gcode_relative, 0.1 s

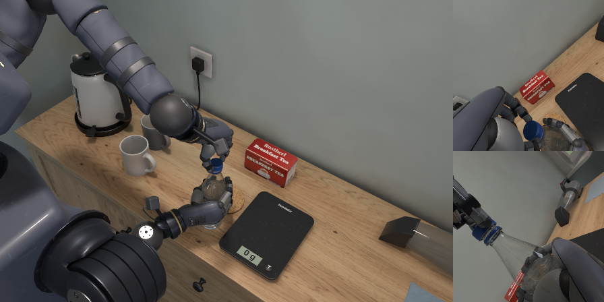R 472 -109 135, 96 28 0, 28 -96 7, 12, tips 16 29 122, 22 64 124, 4 48 124, -12 55 120, -27 65 108. L 437 -121 242, 0 -1 -100, -100 9 0, 14, tips 16 -27 124, 15 -67 125, 7 -45 62, -10 -43 56, -22 -41 51. Camera -54 -470 902, 58 38 -72, 58 -81 3

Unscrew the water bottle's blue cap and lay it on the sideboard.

T1 G91 G1 X0.0 Y0.0 Z0.0 A0.0 B0.0 C0.0 S0.0
T2 G91 G1 X0.6 Y-0.3 Z0.6 A-0.1 B-0.2 C11.8 S0.0
